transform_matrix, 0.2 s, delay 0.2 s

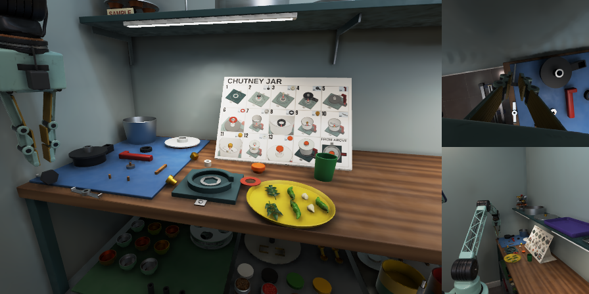R 1076 22 81, 17 1 -99, 10 -100 1, 20. Camera 416 180 266, 55 -78 -30, -81 -58 1
matrix: 0.980 0.099 0.170 1.076 0.099 -0.995 0.011 0.022 0.171 0.006 -0.985 0.081; gripper: 0.020

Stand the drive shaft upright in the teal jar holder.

matrix: 0.978 0.108 0.177 1.076 0.105 -0.994 0.023 0.025 0.179 -0.004 -0.984 0.064
